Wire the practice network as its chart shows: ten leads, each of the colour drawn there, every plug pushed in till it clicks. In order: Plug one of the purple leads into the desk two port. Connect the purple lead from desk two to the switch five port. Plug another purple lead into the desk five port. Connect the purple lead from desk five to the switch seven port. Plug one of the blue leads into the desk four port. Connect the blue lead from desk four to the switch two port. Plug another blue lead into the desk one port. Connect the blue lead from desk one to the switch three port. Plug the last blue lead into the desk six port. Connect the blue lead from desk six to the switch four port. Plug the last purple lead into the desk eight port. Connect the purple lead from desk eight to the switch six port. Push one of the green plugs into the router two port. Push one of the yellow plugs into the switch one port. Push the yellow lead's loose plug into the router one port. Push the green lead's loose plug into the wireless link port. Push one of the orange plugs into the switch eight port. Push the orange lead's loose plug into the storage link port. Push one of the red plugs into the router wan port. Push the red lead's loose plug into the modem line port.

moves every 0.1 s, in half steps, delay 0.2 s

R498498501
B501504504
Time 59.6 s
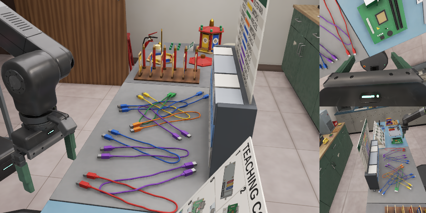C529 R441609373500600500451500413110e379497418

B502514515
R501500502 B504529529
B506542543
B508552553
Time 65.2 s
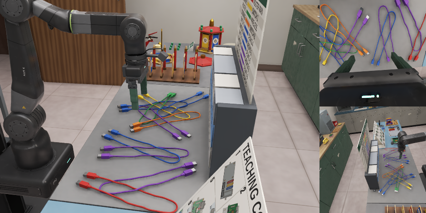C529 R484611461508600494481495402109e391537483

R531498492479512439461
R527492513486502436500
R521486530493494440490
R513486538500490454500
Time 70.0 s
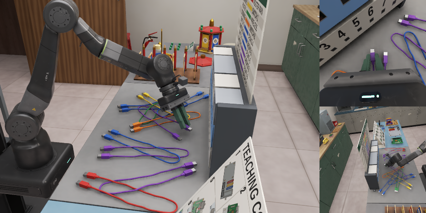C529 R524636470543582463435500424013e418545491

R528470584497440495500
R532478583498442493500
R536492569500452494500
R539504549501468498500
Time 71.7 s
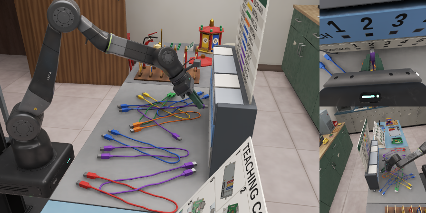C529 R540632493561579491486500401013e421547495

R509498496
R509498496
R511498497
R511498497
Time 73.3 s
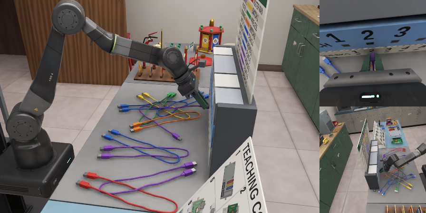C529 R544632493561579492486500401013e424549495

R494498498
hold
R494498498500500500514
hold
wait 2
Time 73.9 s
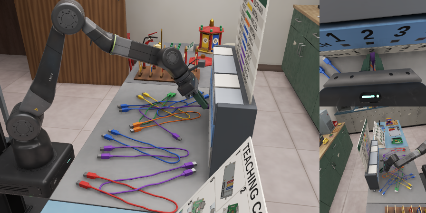C529 R543632493561579492487500401027e423549495

R494494500
R485482500
R470468496502504501500
R451460481501512502500
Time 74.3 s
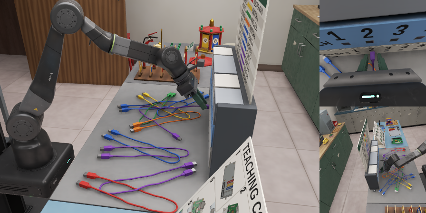C529 R542630493561579492486500401027e422548494

R433462462499526502500
R424476443501546504500
R421488430503562505500
R424498420503568505500
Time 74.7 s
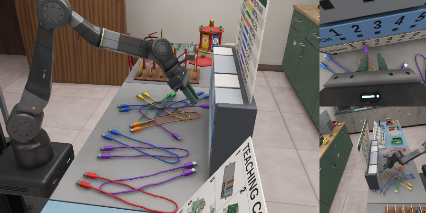C529 R531624487558580484473500404027e414544493

R428506421503566505500
R435520431503558505500
R450532448501546504500
R471538470499526502500
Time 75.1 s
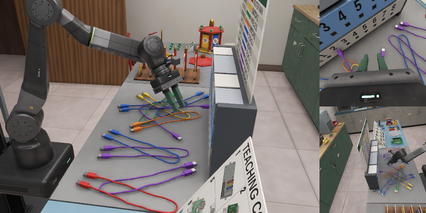C529 R516624471542582462432501427027e407541491

R488532489500510500500
R497518497
hold
hold
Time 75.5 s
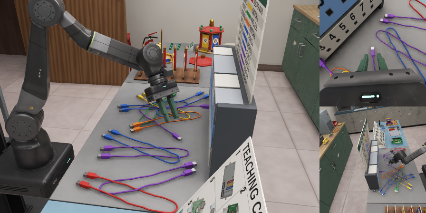C529 R511631466534583456421500439027e409542490

hold
R503506495
R507518489498500499500
R510536484495498497500
R513546481493496494500
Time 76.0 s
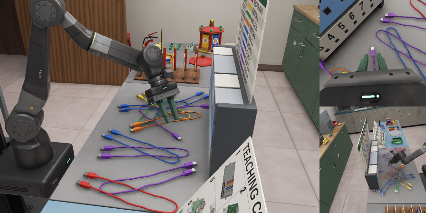C529 R512633465534583455421500439027e411542490

R510546484
R506538491497498497500
R501526496
R499516498500500500473
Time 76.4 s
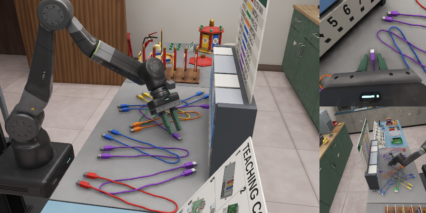C529 R514642462537580453422500438027e415544490

R498506499
hold
hold
hold
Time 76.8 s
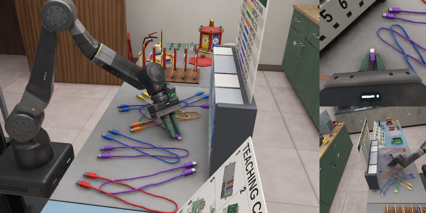C529 R514645462537580453422500438013e418546490

hold
R498496499
R495484503
R492466508
R490438514
R492416514500496500500
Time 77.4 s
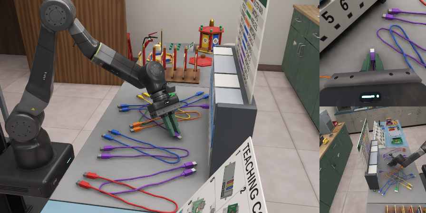C529 R514643462537580453422500438013e417545490

R501410511500474500500
R515416506499454498500
R528426497499442498500
R536436491500440500500
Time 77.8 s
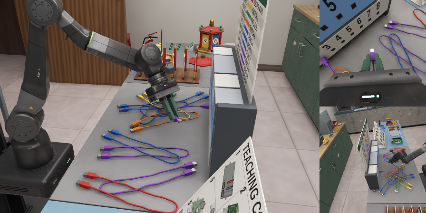C529 R514626465543580458430500428013e407541489

R542446488501442498500
R547458487499446498500
R551474488498456499500
R553490489498466499500
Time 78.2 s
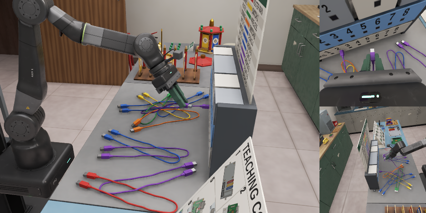C529 R522614463558579480466501406013e401539486

R544504491
R528512495500494500500
R513510499
hold
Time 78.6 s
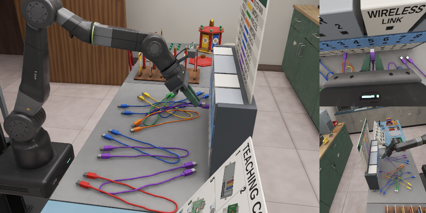C529 R532612461561579491485500401013e408541483

hold
hold
R498498499
hold
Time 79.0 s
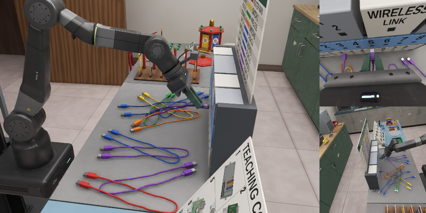C529 R533614461561579491486500401013e410542483

hold
hold
hold
hold
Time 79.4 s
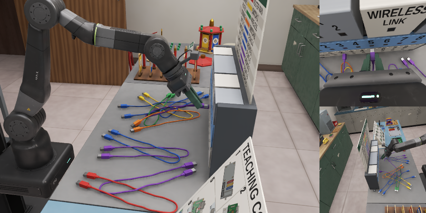C529 R533614461561579491486500401013e410542483

hold
hold
hold
hold
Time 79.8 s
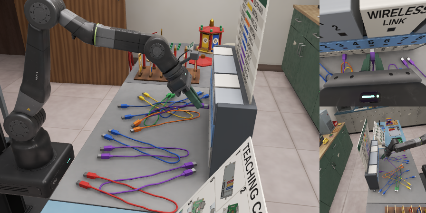C529 R533614461561579491486500401013e410542483

hold
hold
hold
hold
